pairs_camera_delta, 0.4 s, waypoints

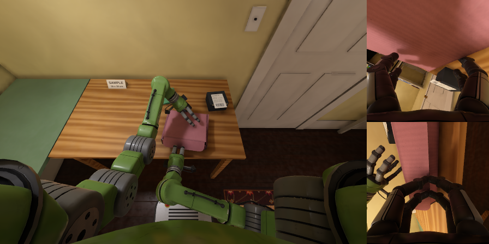R -21 142 711, 11 -41 91, -10 90 42, 0, tips 18 -4 145, 18 6 145, -18 7 146, -18 -4 145. L 46 -38 793, 60 53 60, -27 -58 77, 120, tips 19 68 146, 18 -68 146, -18 -68 147, -18 68 146. Base. Head 0 57. Camera 740, 0 -54 -84

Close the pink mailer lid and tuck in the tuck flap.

R: position x=+0 y=-6 z=-5 rotation rx=+0.2 ry=+0.0 rz=+0.1 thumb thumb_x=+0 thumb_y=+16 thumb_z=-9 index index_x=+0 index_y=-26 index_z=-15 middle middle_x=+0 middle_y=-26 middle_z=-15 ring ring_x=+0 ring_y=+23 ring_z=-14 | L: position x=+0 y=+0 z=+0 rotation rx=-1.7 ry=-0.5 rz=-0.8 grip=-15 thumb thumb_x=+0 thumb_y=-6 thumb_z=+2 index index_x=+0 index_y=+0 index_z=+0 middle middle_x=+0 middle_y=+1 middle_z=+0 ring ring_x=+0 ring_y=+0 ring_z=+0 | base forward=+0 left=+0 turn_left=+0.0 | head pan=+0.1 tilt=+0.0
